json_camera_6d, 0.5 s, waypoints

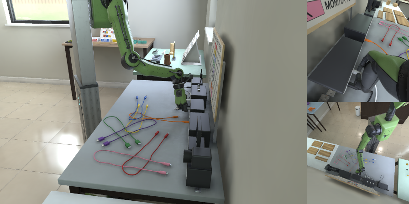R 200 47 1440, 36 74 57, -17 65 -74, 0, tips 16 36 106, 19 57 108, 6 45 63, -10 43 56. Base. Camera 663, 0 -91 -41
{"arm": {"position": [0.200, 0.047, 1.440], "rotation": [0.918, -0.164, -0.362, -0.174, 0.652, -0.738], "gripper": 0.000, "thumb": [0.016, 0.036, 0.106], "index": [0.019, 0.057, 0.108], "middle": [0.006, 0.045, 0.063], "ring": [-0.010, 0.043, 0.056]}, "base": [0.000, 0.000, 0.000]}

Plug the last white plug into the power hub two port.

{"arm": {"position": [0.176, 0.004, 1.424], "rotation": [0.933, -0.221, -0.284, -0.089, 0.623, -0.777], "gripper": 0.008, "thumb": [0.016, 0.031, 0.107], "index": [0.018, 0.063, 0.108], "middle": [0.006, 0.045, 0.065], "ring": [-0.010, 0.042, 0.058]}, "base": [0.000, 0.000, 0.000]}
